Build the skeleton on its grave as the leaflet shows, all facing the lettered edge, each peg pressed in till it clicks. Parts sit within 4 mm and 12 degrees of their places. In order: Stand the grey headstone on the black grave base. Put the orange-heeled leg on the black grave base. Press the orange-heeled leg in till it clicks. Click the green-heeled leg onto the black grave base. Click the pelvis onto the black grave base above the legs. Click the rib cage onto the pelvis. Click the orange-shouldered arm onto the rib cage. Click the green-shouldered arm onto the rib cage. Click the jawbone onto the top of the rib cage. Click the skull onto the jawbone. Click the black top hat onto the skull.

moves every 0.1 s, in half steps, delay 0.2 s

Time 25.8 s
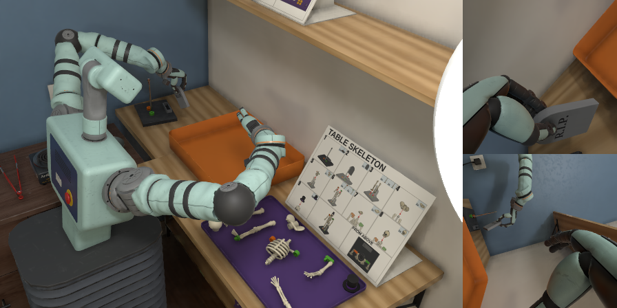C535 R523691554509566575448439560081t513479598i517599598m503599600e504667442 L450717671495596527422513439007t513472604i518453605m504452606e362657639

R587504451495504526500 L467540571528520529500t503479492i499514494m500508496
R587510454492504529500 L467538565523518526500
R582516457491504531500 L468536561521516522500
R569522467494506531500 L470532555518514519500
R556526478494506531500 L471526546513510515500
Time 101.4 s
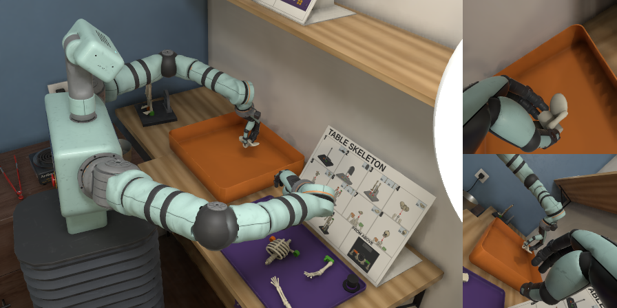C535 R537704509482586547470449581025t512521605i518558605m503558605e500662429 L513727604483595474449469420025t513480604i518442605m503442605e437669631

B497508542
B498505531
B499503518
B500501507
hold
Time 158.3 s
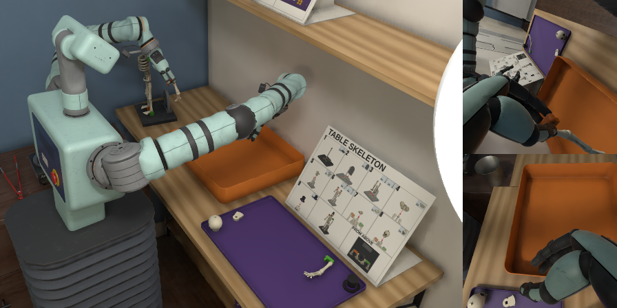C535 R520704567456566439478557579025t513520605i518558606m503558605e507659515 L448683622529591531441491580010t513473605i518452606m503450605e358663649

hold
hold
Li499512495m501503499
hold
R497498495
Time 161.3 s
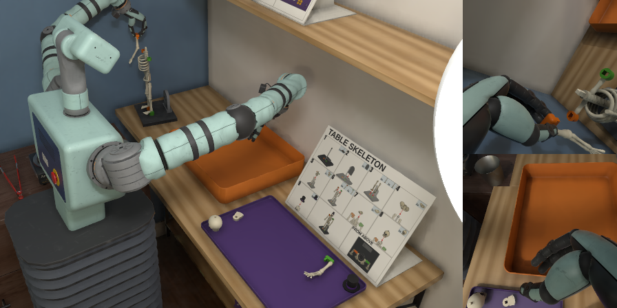C535 R520704567456566439478557579025t513520605i518558606m503558605e507659514 L408678712490598514408496460010t514474605i517452605m504451605e348658645

L516524500
L510516497
L505508497
hold
L501498496t502485495m500501499
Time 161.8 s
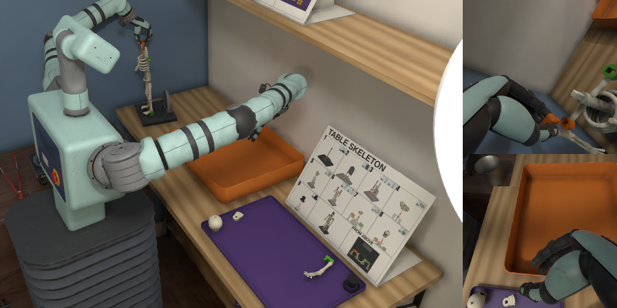C535 R520704567456566439478557579025t513520605i518558606m503558605e507659514 L412685713490599514409497459009t514474605i517452605m504451605e349660646

hold
hold
hold
hold
hold
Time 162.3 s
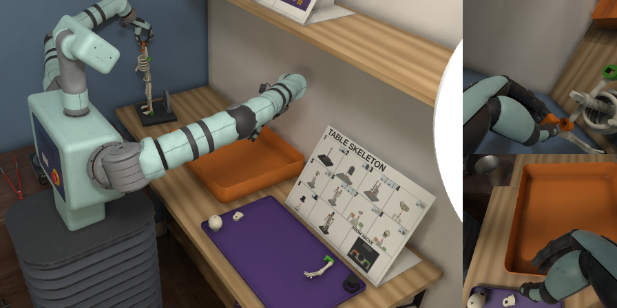C535 R520704567456566439478557579025t513520605i518558606m503558605e507659514 L412686713490599514409497460009t513473605i517452605m504450605e349661646

L499494494
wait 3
L498500496500498500500
L497504495
L497504495499500502500
L497502495499500502500
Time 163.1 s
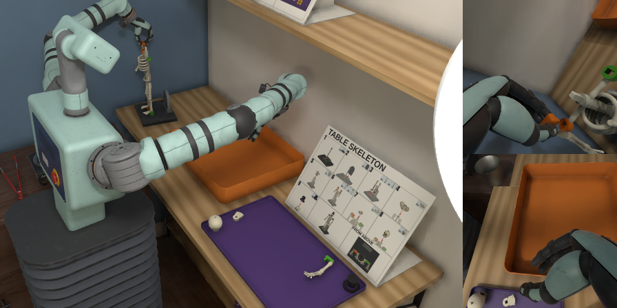C535 R520704567456566439478557579025t513520605i518558606m503558605e507659514 L412686713490599514409497459009t513473605i517452605m504450605e348660646

Lt501486496
hold
hold
L499498494
L499500494502498501500
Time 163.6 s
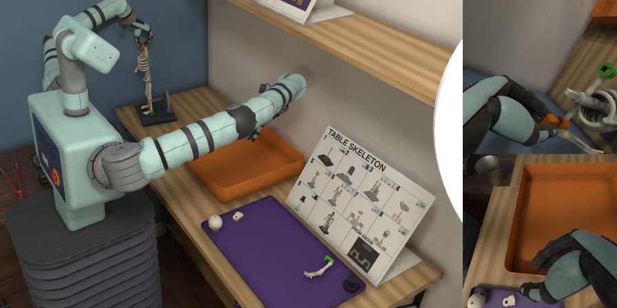C535 R520704567456566439478557579025t513520605i518558606m503558605e507659514 L412687713489599513409496459010t512473605i517452605m504450605e348661646

L498502496
L498504496
L500504497t503485495
L500504497
L498504496
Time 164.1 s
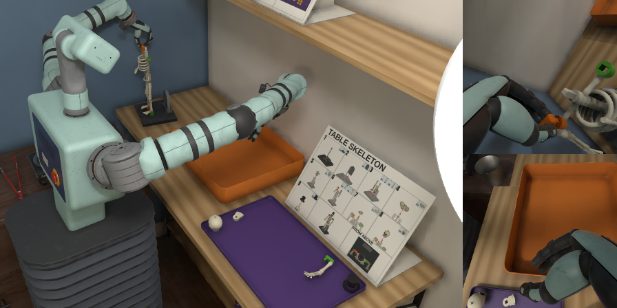C535 R520704567456566439478557579025t513520605i518558606m503558605e507659514 L412688713489598514409496458010t512473605i517452605m504450605e348661645

L498502496
hold
hold
L500502497t504482494i499515494m500503499
L500506497t505471487i499522489m500507497
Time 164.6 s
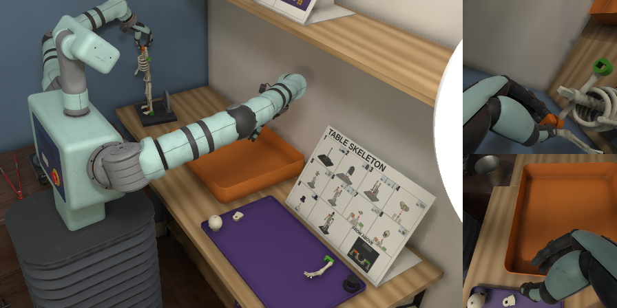C535 R520704567456566439478557579025t513520605i518558606m503558605e507659514 L412690713489598514409496458010t512473605i517452605m504450605e347661645

L498508496t506465481i499526485m500509496
L497512498t507465481i500527485
L498516499m500509496
L498520499i498527485
L498524499t506465481i499525487m501511495
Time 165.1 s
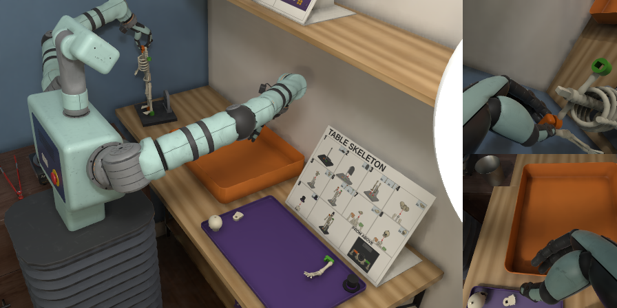C535 R520704567456566439478557579025t513520605i518558606m503558605e507659515 L412690713489598514409496458008t511472604i517453605m503451604e347661645

L498526499
L497526500
hold
hold
L497520500
L497514500
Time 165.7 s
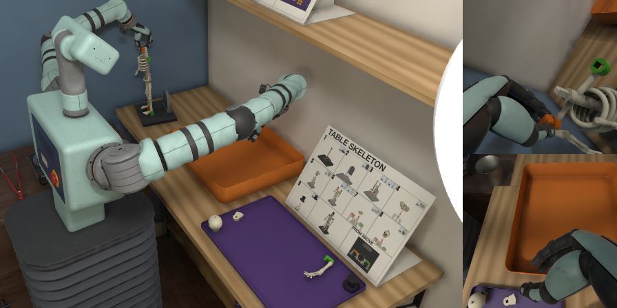C535 R520704566456566439478557579025t513520605i518558606m503558605e507659515 L412691712490598515410497457008t510472604i517453605m504451604e347661645

L498508499
R497496500 L498500499
L498494499
L500490497
hold
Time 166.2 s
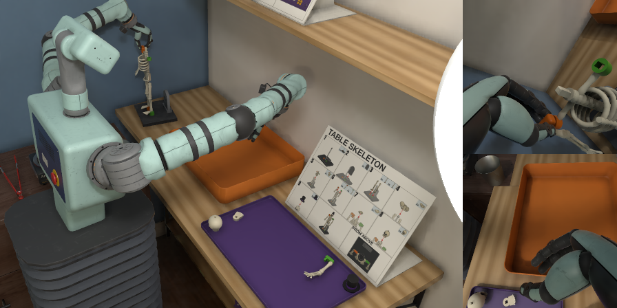C535 R520704567456566439478557579025t513520605i518558606m503558605e507659514 L412690713489598514409496458008t512472604i517453606m504451605e347661645

L498492496
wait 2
Lt502480493i499513495m500505498
Lt500499500i500501500m500501500
Lt500501500i500499500m500499500
Lt500501500i501499500m500498500
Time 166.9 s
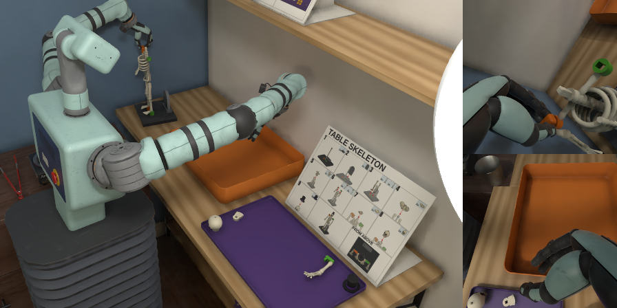C535 R520704567456566439478557579025t513520605i518558606m503558605e507659514 L412690713489598514409496458009t512473605i516452606m504451605e347661645

Lt500501499i500498499m500498499
Lt500502499i500498499m500498499
Lt500507499i500490499m500492500
Lt501506500
Lt501504500
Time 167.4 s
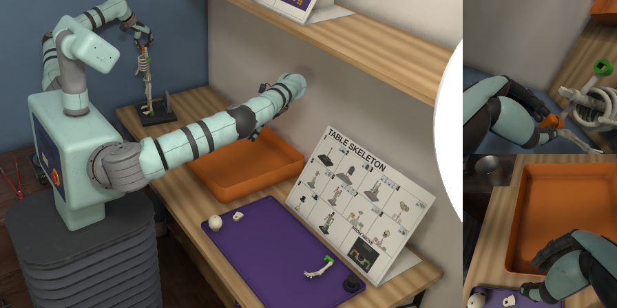C535 R520704567456566439478557579025t513520605i518558606m503558605e507659514 L412690713489598514409496458016t512476604i517449605m504447604e347661645

Lt501501500i500498500
R499498494502500501500 L498492496
R502498488508496503500 L499486494
R507500478516492505500 L502474491
R513502464523488506500 L504458488
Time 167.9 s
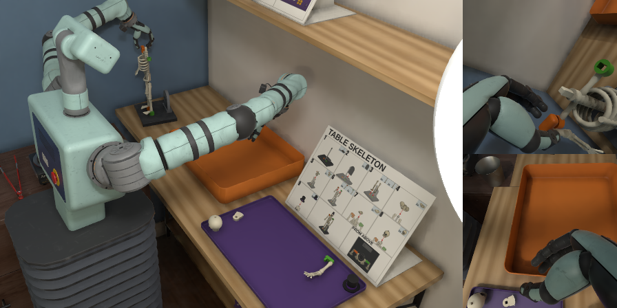C535 R521704567456567440477556579025t513520605i518558606m503558605e507659514 L412689713489598514409496458028t513481604i517441605m504441605e347661645

R521506448531486506500 L512448479t500499500
R531510432535484507500 L526442467
R538516423536484506500 L542450454
R539518419534488502500 L557470441
R540518417530490498500 L567488435
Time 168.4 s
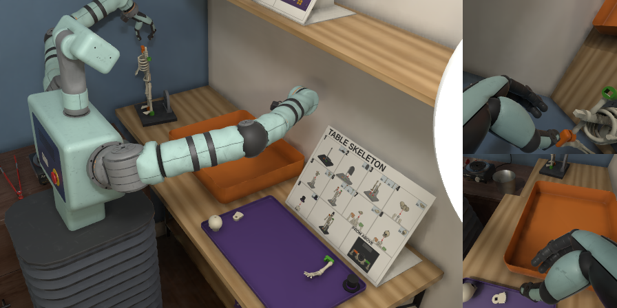C535 R528708552460581456462529588025t513520605i518558606m503558605e515662492 L418676706489598514409496458027t513480604i517441605m504441605e350658646

R541520415528490497500 L571498433
R541524415527490496500 L571508433
R542524418523492493500 L569512435
R542526418522494492500 L569516435
R541526415520494491500 L571522433
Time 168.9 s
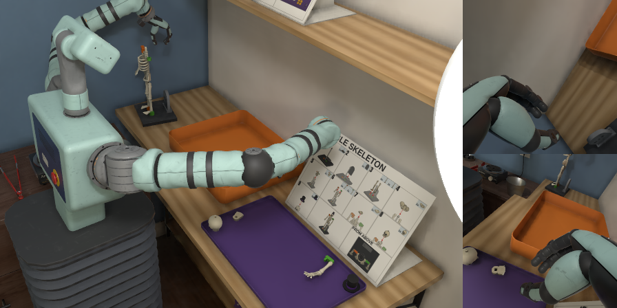C535 R540715530467591477455506589025t513520605i518558606m503558605e516666470 L437677688488598514410495457027t513480604i517441605m504441605e357659648

R541526415520494488500 L571526433
R540528417518494486500 L569530435e549512509
R539532419520494485500 L567538438e552510508
R538532420519494482500 L563546443e552520505
R538534423516492480500 L551548451
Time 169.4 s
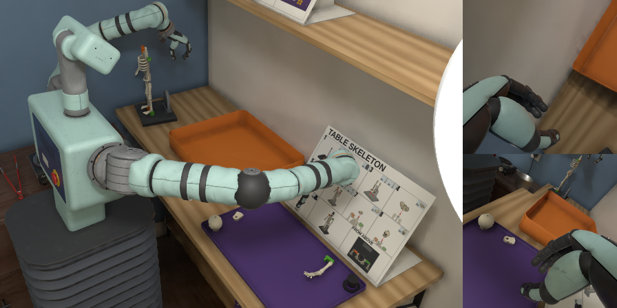C535 R552724507479598495450494586025t513520605i518558606m503558605e513670456 L457686670488598514410495458027t513480604i517441605m504441605e370662650

R538536426516492480500 L537550463
R535540431516494474500 L523542477
R532544434515492468500 L512528489
R528544443514492470500 L502514494
R521544458510492472500
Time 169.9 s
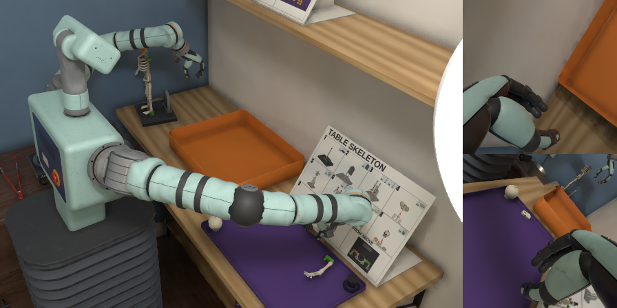C535 R562734489499600508443493582025t513520605i518558606m503558605e511674450 L467697661488598514409495458027t513480604i517441605m504441605e377667651

R514536473506494477500 L497498500
R507524485502496484500
R502512494502498491500
hold
hold
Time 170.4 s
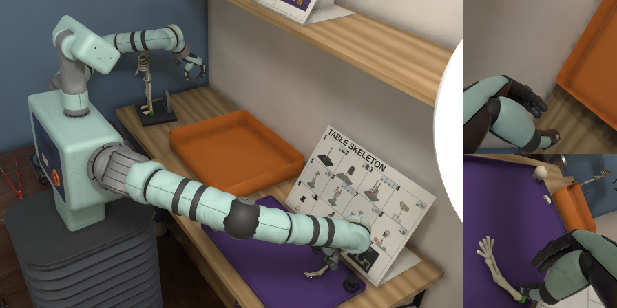C535 R568745480519597516437499578025t513520605i518558606m503558605e509679446 L467699660489598514409496458027t513480604i517441605m504441605e378668651

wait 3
R496496502 L496498502
R496496505 L495498503
L495498503
hold
R497496500
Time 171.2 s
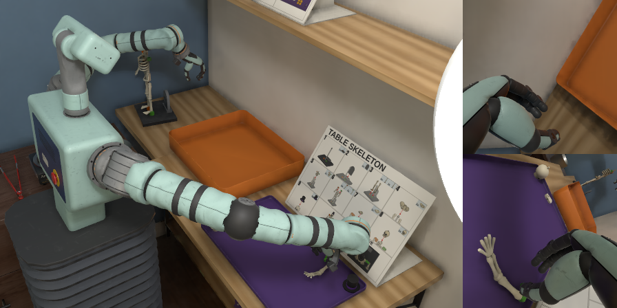C535 R568745481520597516437500578025t513520605i518558606m503558605e509680445 L467699661489598514409496458027t513480604i517441605m504441605e377668651

hold
R499502502
R502514504
R505528507
R507542508
R508546509500500497500
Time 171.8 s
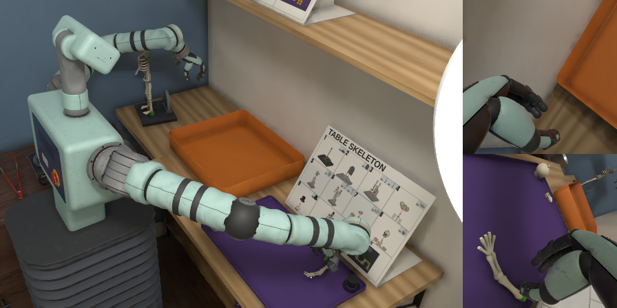C535 R569747481519597516437499578025t513520605i518558606m503558605e509681447 L467699661489598514409496458027t513480604i517441605m504441605e377668651

R508540509
R505532507
R500518503
R499508502
hold
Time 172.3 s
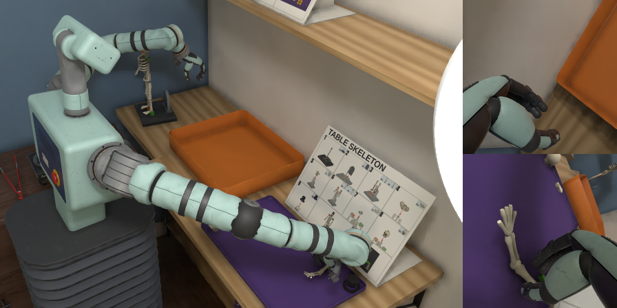C535 R572759483520597516437500578025t513520605i518558606m503558605e512692459 L467699661489598514409496458027t513480604i517441605m504441605e377668651

hold
hold
Rt500506500i500495500m500496500
hold
Rt500506500i500494500m500495500 L498498499
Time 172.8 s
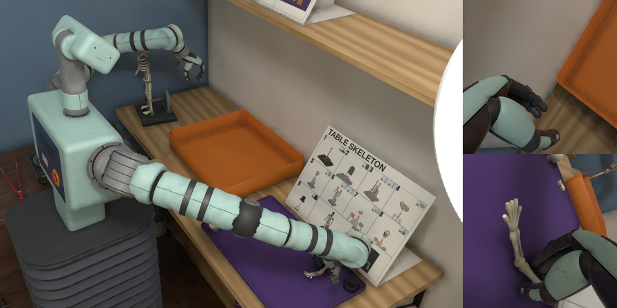C535 R572760483520597516437500578023t513521605i518557606m503557605e512693460 L466699661489598514409496458027t513480604i517441605m504441605e377668651

Rt500506500i500494500m500495500
Rt500505500i500494500m500495500
Rt500506499i500493499m500495500
Rt500506499i500493499m500495500
Rt500503499i500497499m500499500
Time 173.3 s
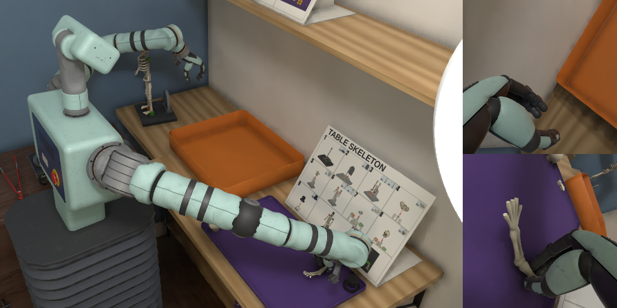C535 R572760484520597516437500578008t513529605i518550606m503550605e512693460 L466699661489598514409496458027t513480604i517441605m504441605e377668651

Rt501509497i500495498m500499499
Rt501514495i499492497m500497498
Rt501515494i499491496
Ri499490496m501496498
hold
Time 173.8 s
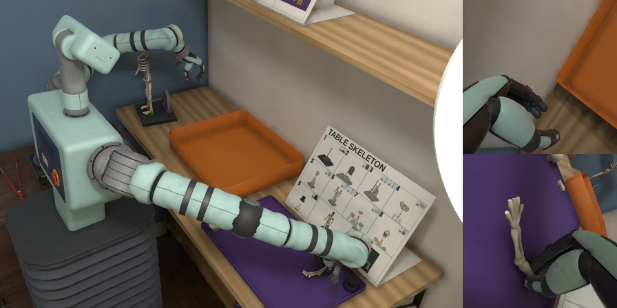C535 R572760483520597516437500578005t513531604i517549606m503549605e512693460 L467699661489598514409496458027t513480604i517441605m504441605e377668651

Rt502514495
hold
R496494502 L498496499498498499500t500501500
R493484505 L498496496496496499500
R490468513499498502500 L499494492491492495500
R481448524497492500500t501512496i500491497 L498492483485486490500
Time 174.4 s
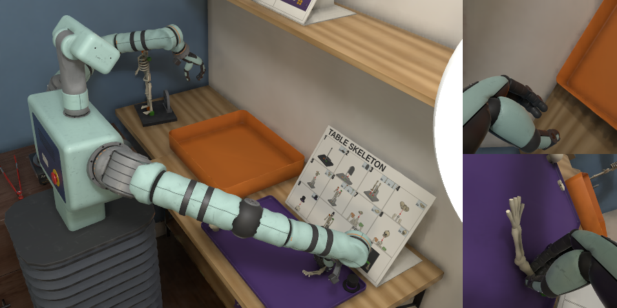C535 R572760484520597516437500578005t513531604i517548605m504549605e512692460 L467699661489599513410495457027t513481604i517441605m504441605e377668651

R471438536496486502500t501509497i500492498m500497499 L497492475480482489500
R457436548493480502500t501511497i500491497 L499492466476478489500
R447440557490476503500t501512496m500496498 L501492457474476487500
R440448562489472501500t502514495i499490496 L501494447473476486500
R435456563490468500500e502462504 L502494440473476486500
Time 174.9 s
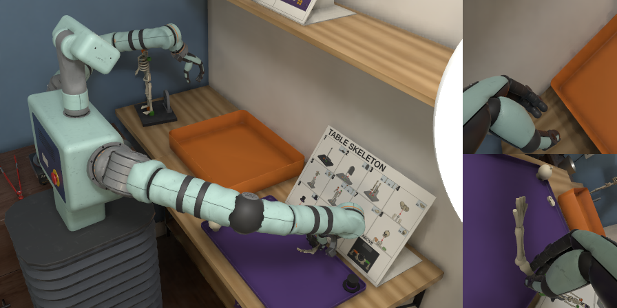C535 R565746493518598513428504570005t513531604i518548606m504549605e511681451 L467698653497600494418494443028t513481604i517441605m504441605e376667651

R432462561492468497500i499490496e505464509 L503496438474476487500
R431466558494468495500e504472511 L504500437474476487500
R428466558495468493500e503482510 L504502437473476486500
R424470560495466491500e503484512 L506508438473476486500
R426472561497464488500e505482519 L506514444473476486500
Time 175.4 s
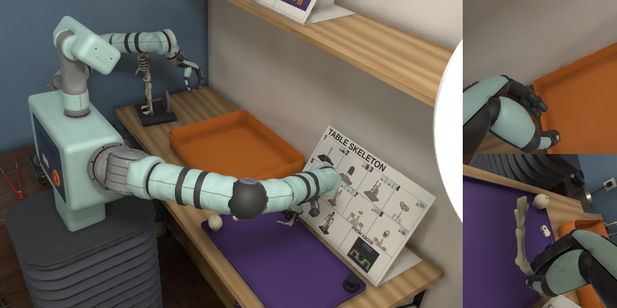C535 R547735511518598510411512545004t513531604i517549606m504549604e511670450 L469697636514595470432487428028t513481604i517441605m504441605e375667651

R429474564501462483500 L504520453474478487500
R431474568505462481500 L505524461477480490500
R437476570506462479500 L502524471482484491500
R445478576510462477500 L502516481489490494500
R451480581514464476500 L502508491494496498500
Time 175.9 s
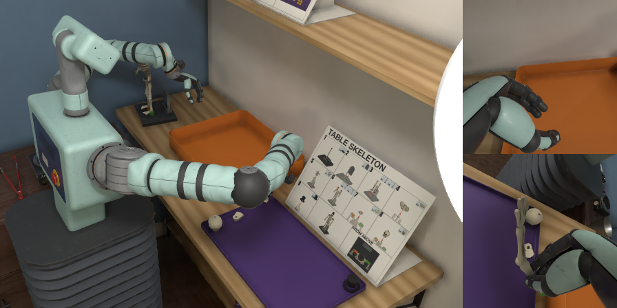C535 R527728531531593519405530508004t513531604i517549606m504549604e513665457 L472703621533582453447475419028t513481604i517441605m504441605e376671651

R458484582517468475500 L500502497
R463486585521470476500
R466486588523472477500
R467488586525474479500
R467490586526476480500
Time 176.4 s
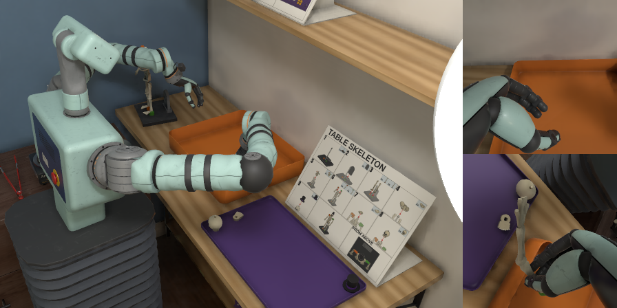C535 R518724554542581542414550488004t513531604i517549606m504549604e515665468 L472705620535580452449473418028t513481604i517441605m504441605e376672651

R466490585526478480500
R464492581528480481500
R461492579529480482500
R455494576531480484500e496518547
R447496573532482485500
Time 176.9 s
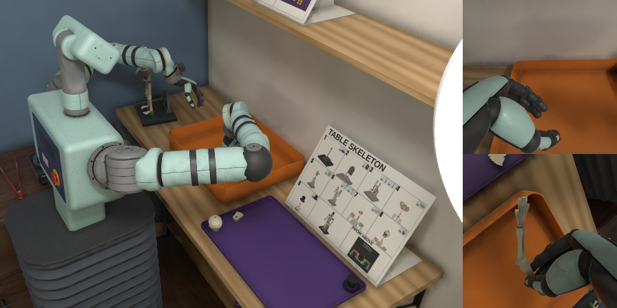C535 R509722579543559568429569485004t513531604i517549606m504549604e516668483 L472705620535580452449473418028t513481604i517441605m504441605e376672651

R441496568534482483500
R437496560534482486500
R439496548531484489500
R449498536527486491500
R464498520519492495500
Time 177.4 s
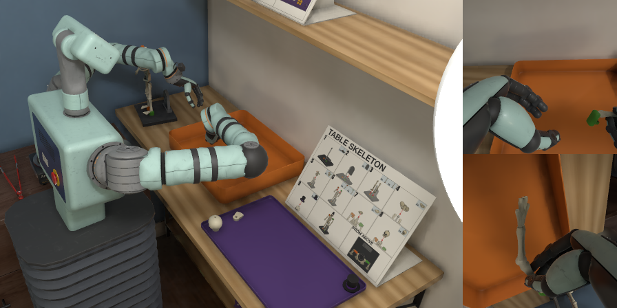C535 R491720601535526590444583498004t513531604i517549606m504548604e514678497 L472705620535580452449473419028t513481604i517441605m504441605e376672651

R480498509511496496500
Rt503510497i500491497m499498500
R498498496503500500500t503509497
hold
R500498497
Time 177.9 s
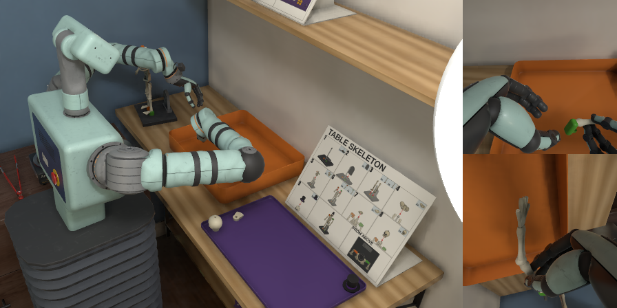C535 R486719605531516594446584503005t513531604i518549606m503549605e513683499 L472705620535580452449473419028t513481604i517441605m504441605e376672651

hold
hold
R501500496 L501498496
L502496494
R501498496 L501496496
hold
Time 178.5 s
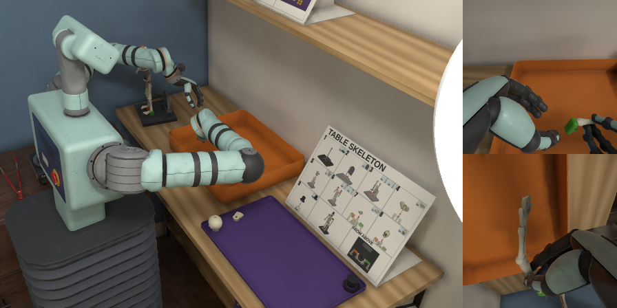C535 R486720605532516594446584504005t514531604i518549606m503548605e513683499 L472705620535580452449473419028t513481604i517441605m504441605e376672651

hold
L504504495500502497500
L509514492501508496500
L517526488502514494500
L524534486502518491500
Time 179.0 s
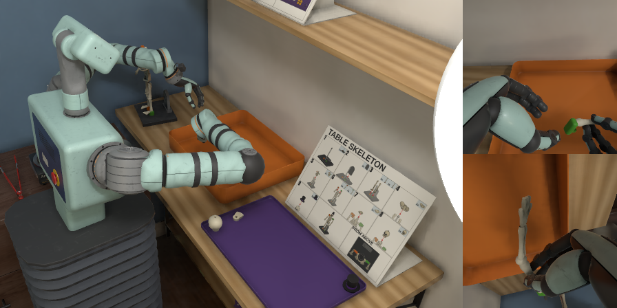C535 R486720605532516594446584504005t514531604i518549606m503548605e513683499 L473706620535580451447474419028t513481604i517441605m504441605e377674651

L521536483501514493500
L516534480501508496500
L513526480
L509518482
L504510488
